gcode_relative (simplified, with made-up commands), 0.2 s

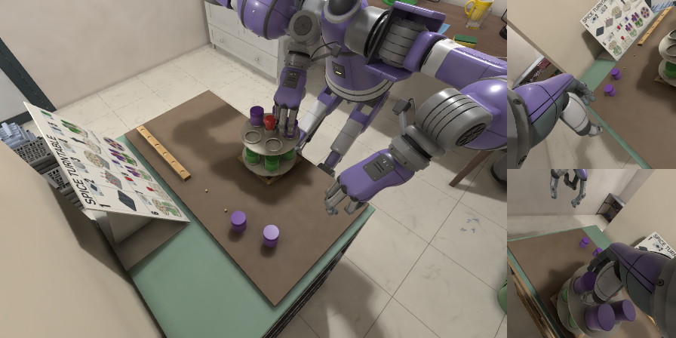R 423 106 182, 0 0 -100, 91 41 0, 46, tips 15 16 125, 24 77 126, 6 78 125, -10 40 64. L 532 355 198, 0 0 -100, -92 40 -1, 50, tips 15 -14 125, 24 -79 126, 7 -80 126, -10 -41 66. Base. Camera 845 431 652, -41 -47 -79, -73 68 -3

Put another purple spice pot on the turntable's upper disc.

T1 G91 G1 X0.6 Y-2.0 Z15.3 A0.0 B0.0 C0.0 S45.9
T2 G91 G1 X19.8 Y-18.1 Z-19.5 A0.0 B0.0 C-3.9 S50.4
